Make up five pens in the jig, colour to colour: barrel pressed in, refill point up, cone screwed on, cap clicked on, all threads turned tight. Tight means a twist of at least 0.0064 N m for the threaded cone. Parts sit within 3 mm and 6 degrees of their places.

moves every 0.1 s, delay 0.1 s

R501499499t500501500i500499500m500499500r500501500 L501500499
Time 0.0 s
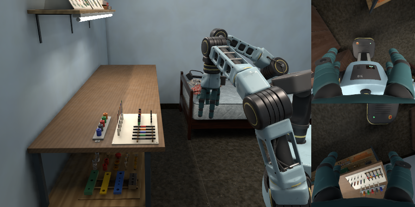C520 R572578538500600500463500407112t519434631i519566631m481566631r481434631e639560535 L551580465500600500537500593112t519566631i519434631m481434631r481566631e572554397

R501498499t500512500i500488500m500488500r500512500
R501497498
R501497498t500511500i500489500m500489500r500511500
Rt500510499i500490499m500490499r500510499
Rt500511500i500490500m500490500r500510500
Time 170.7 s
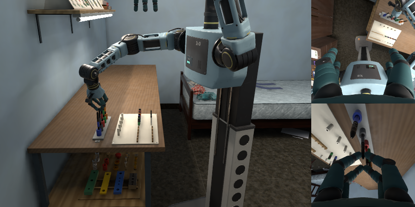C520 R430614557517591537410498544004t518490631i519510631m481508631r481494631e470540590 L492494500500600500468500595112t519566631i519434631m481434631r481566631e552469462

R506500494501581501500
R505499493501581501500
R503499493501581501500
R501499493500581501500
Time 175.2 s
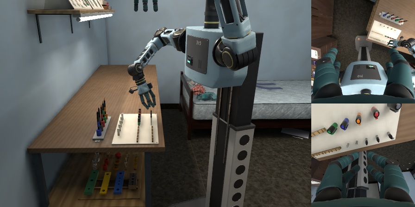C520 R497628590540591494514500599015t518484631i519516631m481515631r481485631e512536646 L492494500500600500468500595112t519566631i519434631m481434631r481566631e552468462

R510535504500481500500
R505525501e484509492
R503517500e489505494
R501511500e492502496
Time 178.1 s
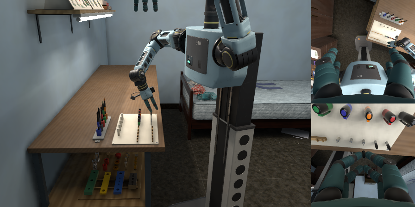C520 R497627591539592510475501597004t518492631i519512632m481506630r481493630e506538643 L492494500500600500468500595112t519566631i519434631m481434631r481566631e552468462

R435460482501435500500i500492496r500504498
R428463479501434500500i500491496m500496498r500505498e450497463
R426464477501435500500
R425464476501435500500
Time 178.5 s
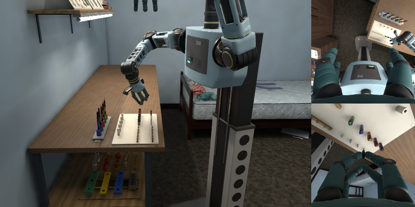C520 R477615587524592532420500560003t518491631i519511631m481506630r481493630e492538633 L492494500500600500468500595112t519566631i519434631m481434631r481566631e552468462

R425464475501435500500
R424467474501435500500
R422471472501434500500
R422479471501435501500
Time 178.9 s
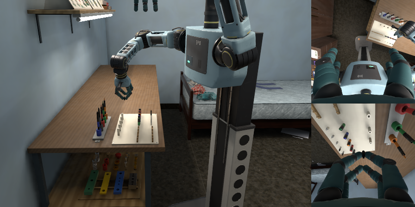C520 R454605580500592540400501497003t518491631i519511631m481506630r481494630e483535624 L492494500500600500468500595112t519566631i519434631m481434631r481566631e553468462

R423490470500437501500
R435503474500447501500
R455516482500462501500
R475520489500478502500
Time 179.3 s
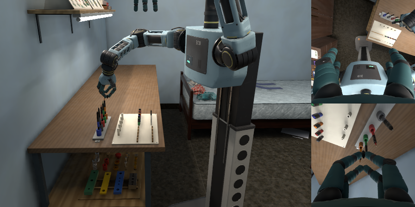C520 R431602571477592533421502439003t518491631i519511631m481506630r481494630e479534618 L492494500500600500468500595112t519566631i519434631m481434631r481566631e553468462

R489516495
hold
hold
R501501499500499500500
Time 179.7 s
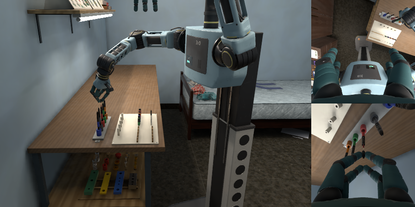C520 R426607569471591529429500429003t518491631i519511631m481506630r481494630e478536617 L492494500500600500468500595112t519566631i519434631m481434631r481566631e553468462

hold
hold
hold
R502499500
hold
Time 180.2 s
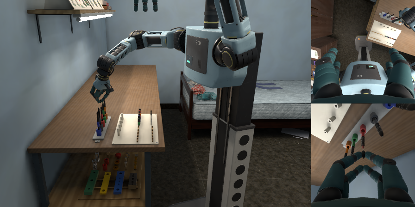C520 R426607569471591529430501429003t518491631i519511631m481506630r481494630e478536617 L492494500500600500468500595112t519566631i519434631m481434631r481566631e553468462

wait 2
R501500500498500500500
R501501501497500499500
R501502501
R501504501
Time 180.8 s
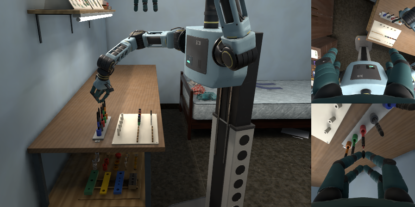C520 R426608570472592527430500429003t518491631i519511631m481506630r481494630e479536618 L492494500500600500468500595112t519566631i519434631m481434631r481566631e553468462

R501506500
R501509500
R501511499
R502512499
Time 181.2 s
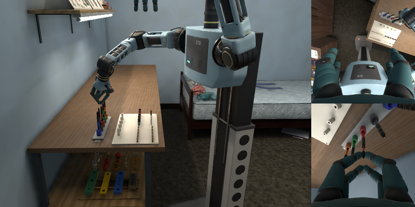C520 R426610570472592527430500429003t518491631i519511631m481506630r481494630e479537618 L492494500500600500468500595112t519566631i519434631m481434631r481566631e553468462

R502511500e497501495
R502509500500502501500
R502505501500514501500
R504502501500529501500
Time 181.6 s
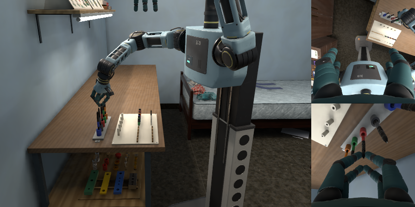C520 R426614570473592527428499431003t518491631i519511631m481506630r481494630e478537617 L492494500500600500468500595112t519566631i519434631m481434631r481566631e553468462

R506500501499549500500
R508500501499564500500
R509500500499573501500
R510500499500577501500
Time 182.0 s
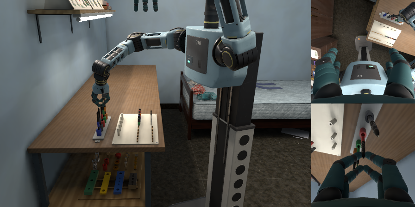C520 R428614571492593537402499481003t518491631i519511631m481506630r481494630e475539610 L492494500500600500468500595112t519566631i519434631m481434631r481566631e553468462

R510499497500579501500
R510499495500580500500
R509499493500580500500
R508500492500580500500
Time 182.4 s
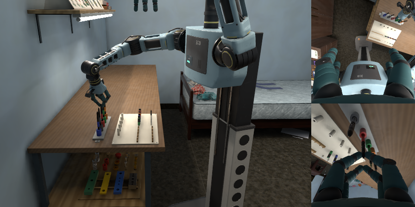C520 R431614570521593530420498561003t518491631i519511631m481506630r481494630e473543604 L492494500500600500468500595112t519566631i519434631m481434631r481566631e553468462

R506500491500580501500
R504500491500580501500
R502499491500580501500e508504519
R500499492500580500500e512502526
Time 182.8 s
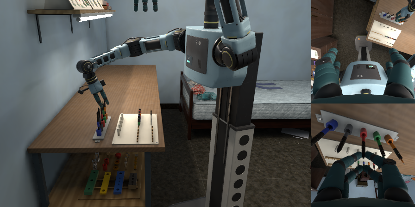C520 R433614566536593504492498600003t518491631i519511631m481506630r481494630e475545607 L492494500500600500468500595112t519566631i519434631m481434631r481566631e553468462

R498499492499580500500e516499533
R496499493499580500500
R495499494499580500500
R494499495499580500500
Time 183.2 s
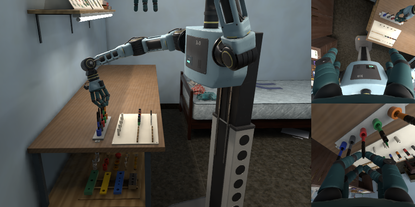C520 R431614564526593476569499572003t518491631i519511631m481506630r481494630e480545617 L492494500500600500468500595112t519566631i519434631m481434631r481566631e553468462

R493499496499580501500
R493499498499580501500
R493499500498580501500
R494499501498581501500
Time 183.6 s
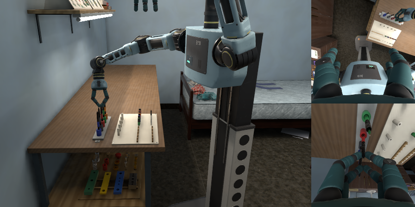C520 R428614563498594465600501497003t518491631i519511631m481506630r481494630e487543628 L492494500500600500468500595112t519566631i519434631m481434631r481566631e553468462

R494499503498581501500
R495499504498581501500
R496499505498580501500e499499499
R497499506498579502500e493501493
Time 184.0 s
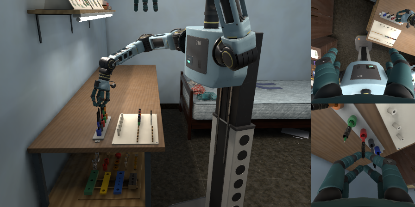C520 R426614565472593478564501423003t518491631i519511631m481506630r481494630e491542631 L492494500500600500468500595112t519566631i519434631m481434631r481566631e552468462

R498498506498571502500e488504487
R499498505499560503500e487504486
R500498503499541502500
R501499502
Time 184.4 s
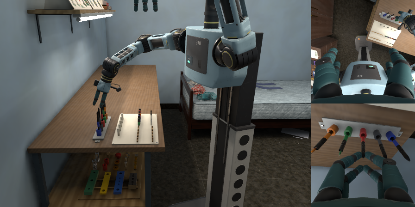C520 R425614567462593499503500400003t518491631i519511631m481506630r481494630e487543628 L492494500500600500468500595112t519566631i519434631m481434631r481566631e552468462

hold
hold
hold
hold
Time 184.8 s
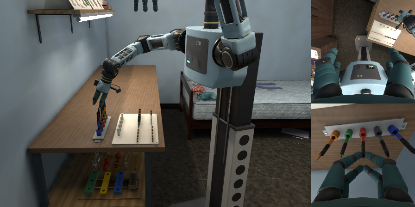C520 R425614567462592502494500400003t518491631i519511631m481506630r481494630e487543627 L492494500500600500468500595112t519566631i519434631m481434631r481566631e552468462

hold
R501499499500498500500t500503499i500494498m500497499r500503499
R501499499500493500500t500501499i500498499m500499499r500501499
R501499497500481500500t500499500i500501500m500501500r500499500
R502499496500467500500t500497500i500503500m500503500r500497500
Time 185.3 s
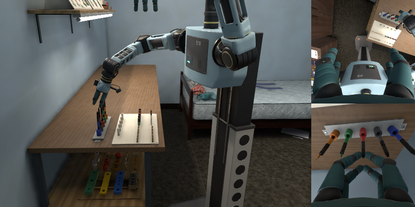C520 R425614567462592500500500400005t518490632i519511631m481507630r481493630e487543628 L492494500500600500468500595112t519566631i519434631m481434631r481566631e552468462

R503499495501449500500t500495500i500505500m500505500r500495500
R504499493501435499500t500492499i500508499m500508500r500492500
R505499493500426499500t500495500i500504500
R506498493500421500500i500501500m500505501r500495501
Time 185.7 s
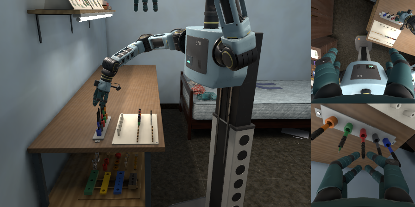C520 R426614565470593480556500417018t518483631i519518631m481514630r481486630e491542631 L492494500500600500468500595112t519566631i519434631m481434631r481566631e552468462

R507498494499420500500
R508498495499419501500
R509498496499418500500m500501500r500499500e482504480
R510498498499418500500
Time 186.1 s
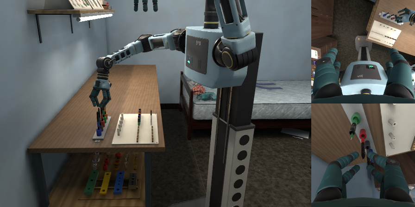C520 R428614563495593465599500486017t518483632i519517631m481516631r481484631e488543629 L492494500500600500468500595112t519566631i519434631m481434631r481566631e552468462

R510497499499418500500
R509498501500418499500
R508498503500418499500
R507498504500418499500
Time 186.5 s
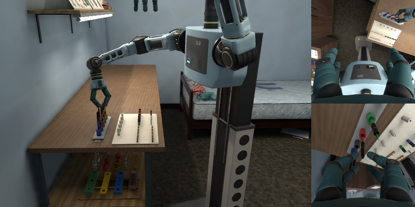C520 R431614564524593473575499566017t518483632i519517631m481516631r481484631e481544619 L492494500500600500468500595112t519566631i519434631m481434631r481566631e553468462

R506498506500419499500
R505499507501419499500
R502499508501419500500
R501499507501419500500e488492474
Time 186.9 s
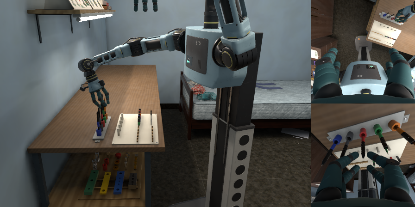C520 R433614567537593501500499600017t518483632i519517631m481517631r481483631e475545607 L492494500500600500468500595112t519566631i519434631m481434631r481566631e553468462

R498498507501419500500e492491482
R497498506502419500500
R496498505502419499500
R495499504502419499500
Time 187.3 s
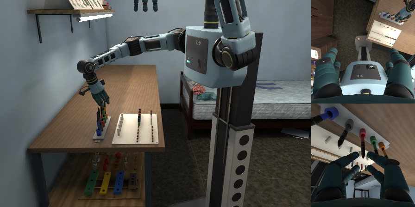C520 R431614569523593529425498566017t518483632i519517631m481517631r481483631e473542604 L492494500500600500468500595112t519566631i519434631m481434631r481566631e553468462

R494499502501419499500
R494499501501419499500
R494499499501419499500
R494499497501420499500
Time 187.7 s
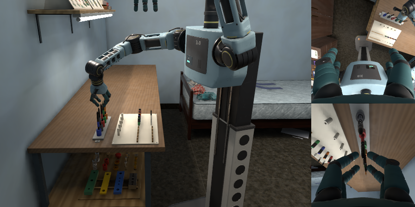C520 R428614570493592537401498487017t518483632i519517631m481517631r481483631e475539609 L492494500500600500468500595112t519566631i519434631m481434631r481566631e553468462

R495499496501428499500
R497499496501440499500
R499499497501460500500
hold
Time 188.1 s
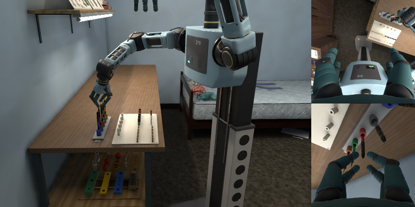C520 R426614569472592526432499427017t518483632i519517631m481517631r481483631e479537617 L492494500500600500468500595112t519566631i519434631m481434631r481566631e553468462

hold
R501499499500497500500
hold
hold
